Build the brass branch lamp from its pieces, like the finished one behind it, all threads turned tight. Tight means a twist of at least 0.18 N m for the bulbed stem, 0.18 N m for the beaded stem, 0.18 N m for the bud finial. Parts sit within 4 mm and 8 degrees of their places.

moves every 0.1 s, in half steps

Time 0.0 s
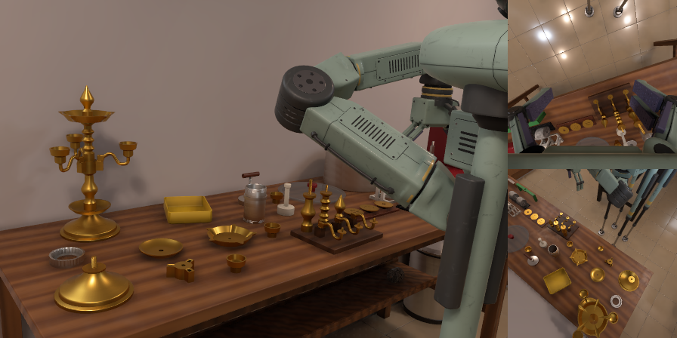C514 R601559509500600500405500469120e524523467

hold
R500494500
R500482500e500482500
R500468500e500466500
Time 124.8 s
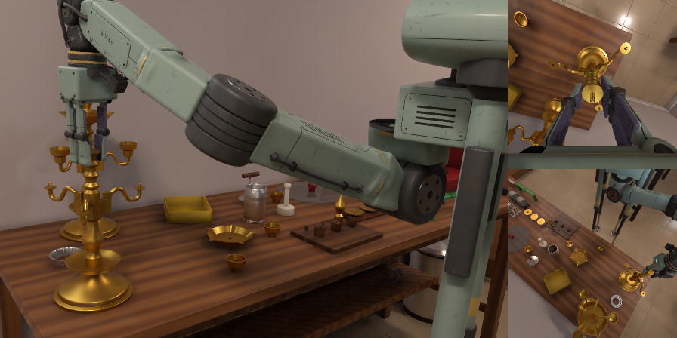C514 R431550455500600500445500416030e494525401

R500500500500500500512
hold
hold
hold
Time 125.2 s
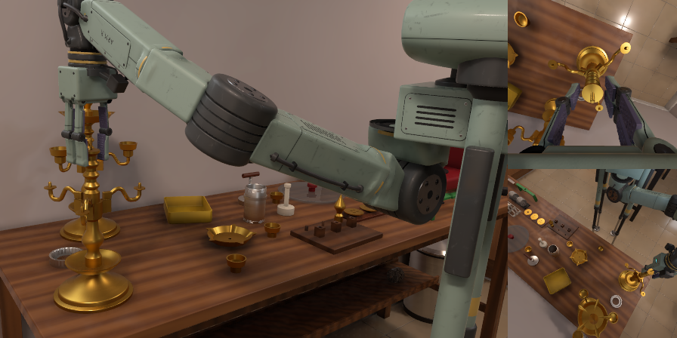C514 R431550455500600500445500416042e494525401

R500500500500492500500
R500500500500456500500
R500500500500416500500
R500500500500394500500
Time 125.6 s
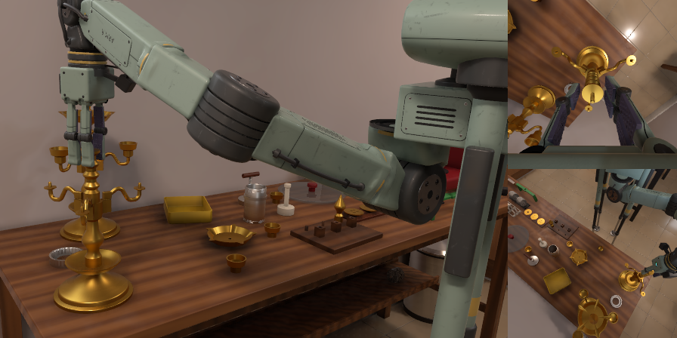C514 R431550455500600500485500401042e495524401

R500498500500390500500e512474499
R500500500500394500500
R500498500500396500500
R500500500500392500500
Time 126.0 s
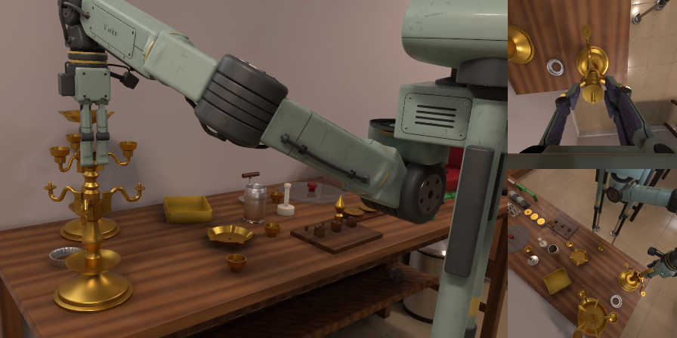C514 R431550456500600500560500420042e497519401

R500500498500392500500
R500500500500392500500
R500500500500398500500
R500500500500436500500
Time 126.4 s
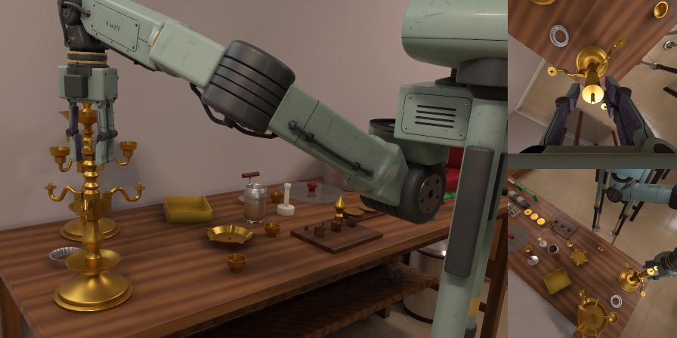C514 R431550455500600500599500483042e499514402

hold
hold
R500500500500500500473
hold
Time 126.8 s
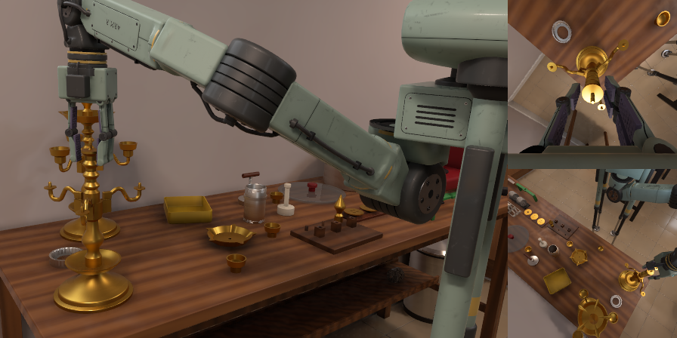C514 R431550455500600500599500487038e500514402

hold
hold
hold
hold
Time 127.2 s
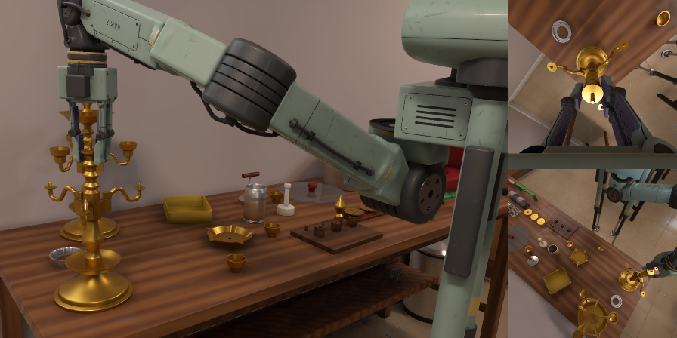C514 R431550455500600500599500487030e500514402

R500500500500508500500
R500500500500540500500
R500500500502574500500
R500500500502590500500
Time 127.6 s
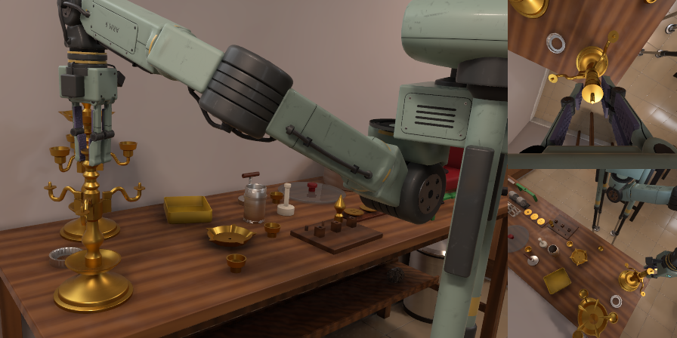C514 R431550455500600500587500452030e499516402

R500500500500594500500
R500502500500596500500
R500502500500594500500e494512498
R500502500500592500500
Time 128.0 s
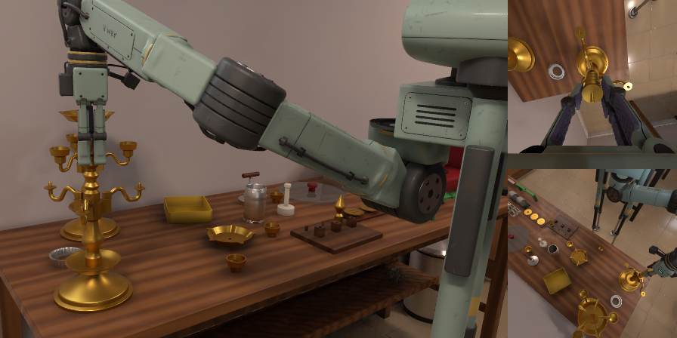C514 R431550455500600500535500406030e497520401

R500502500502592500500
R500502500502596500500
R500502500502588500500
R500502500502554500500
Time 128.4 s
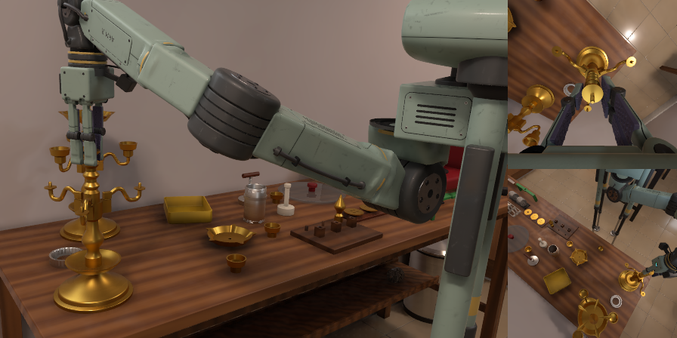C514 R431550455500600500471500404029e495523401

hold
R500502500500506500500
hold
hold
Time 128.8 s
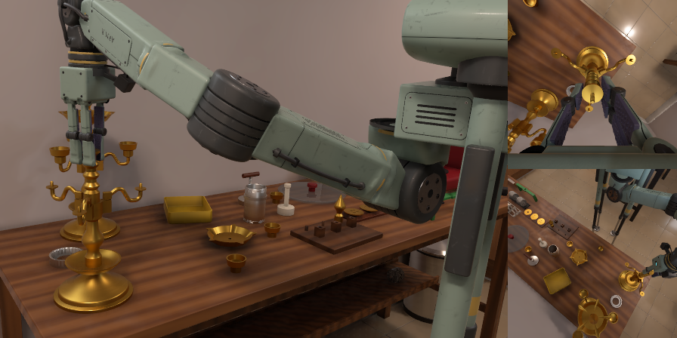C514 R431550455500600500468500405029e495523401

R500502500500502500514
hold
hold
hold
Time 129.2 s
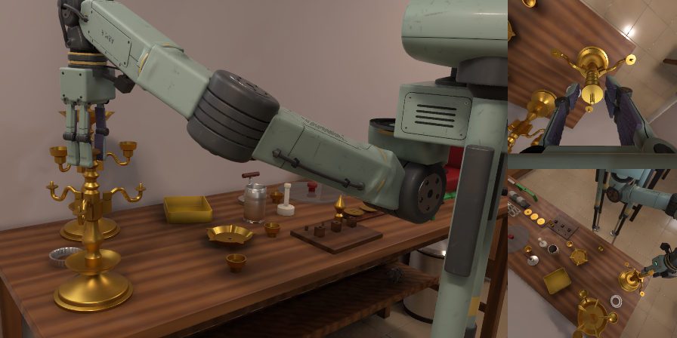C514 R431551455500600500467500406044e495524401

hold
hold
R524500493
R551500484
R575502477
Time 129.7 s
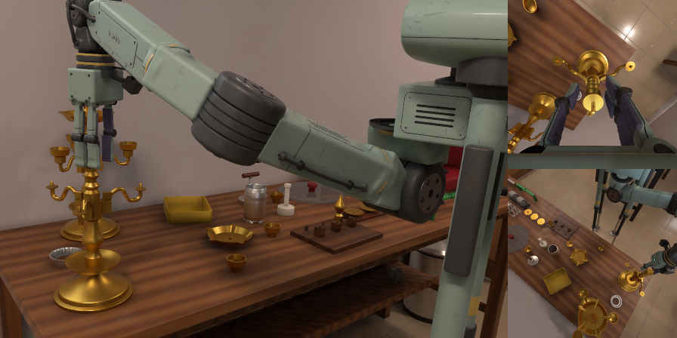C514 R437551454500600500467500406044e498524397

R585510482502500500522e551496440
R586528502500498498500e546496450
R577542525500496498500e527506469
R574554541500496498500
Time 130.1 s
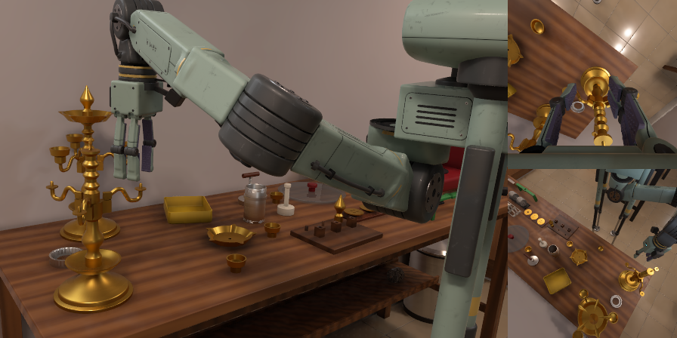C514 R454556454499600500468499405058e507524386

R570560549502496498500
R570562553502496498500
R570562553500496498500
R568562553500494498500
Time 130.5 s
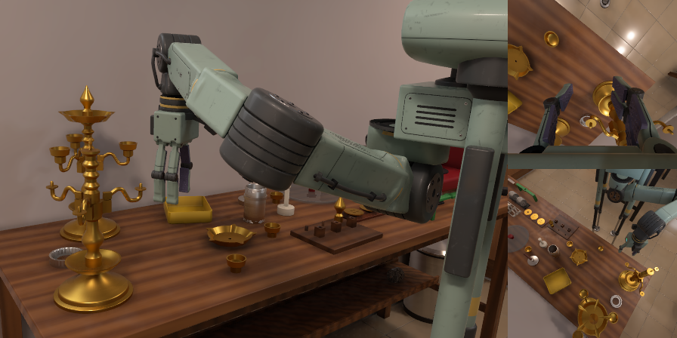C514 R470569465499600500471499404066e506528385

R568564553
R568560553502496498500e483506515
R568560551502496498500
R568562553500496500500
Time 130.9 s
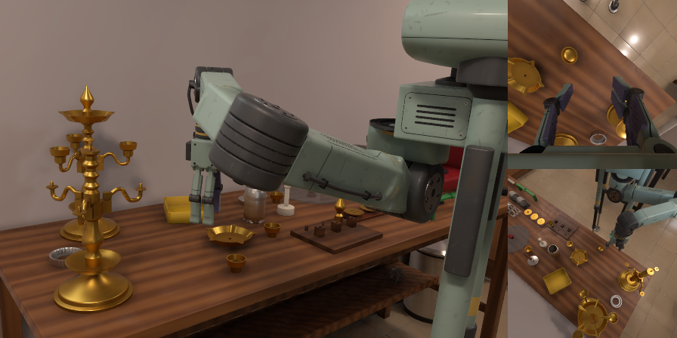C514 R485583476500600500474500403066e503529388

R566562551500496500500
R556560542502496500500
R539558530502496498500
R521546515
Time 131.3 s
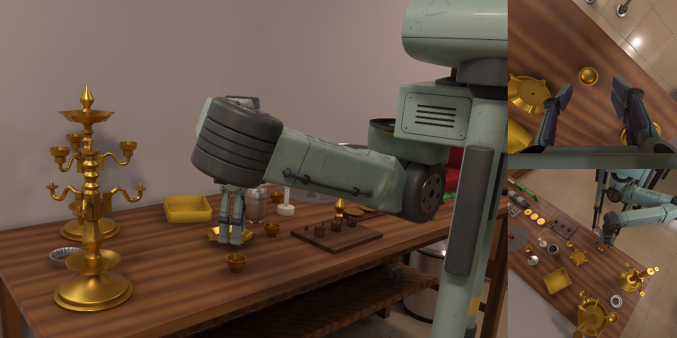C514 R497596485500600500477500403066e496531395

R508534506
R502518502
R500504500
hold
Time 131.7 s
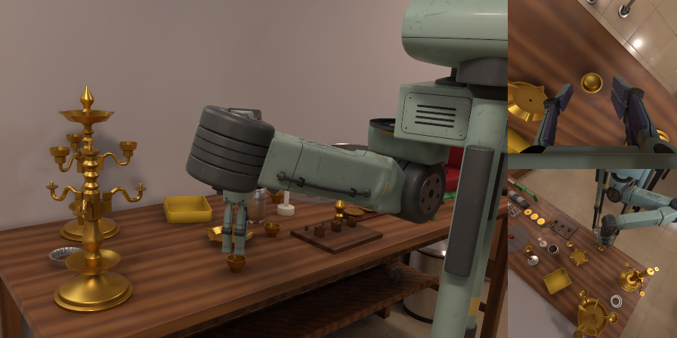C514 R498601486500600500477500403066e495533396

hold
hold
R498514500
R498530502
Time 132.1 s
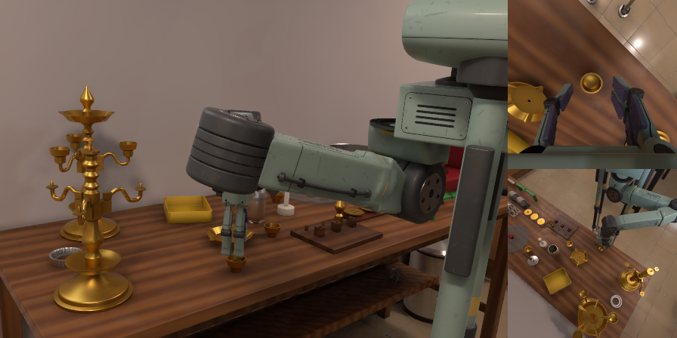C514 R498603486500600500477500403066e495534396

R498540502
R498540502500498502500
R500530502
R500518502500500500500
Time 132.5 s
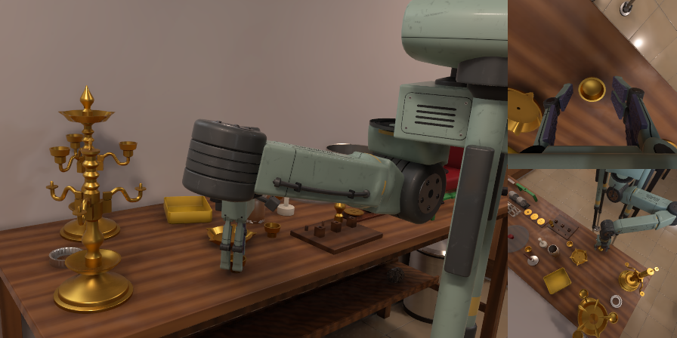C514 R497610487500600500478500402066e493537397

R500510500
hold
hold
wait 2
R500500500500500500460
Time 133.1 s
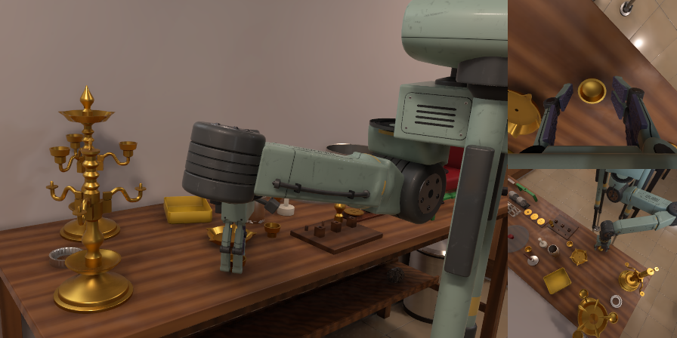C514 R497611487500600500478500402066e493538397

hold
hold
hold
hold
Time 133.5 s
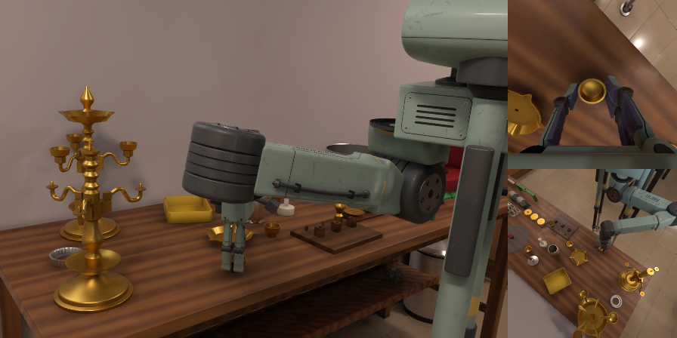C514 R497611487500600500478500402042e493538397

hold
hold
hold
hold
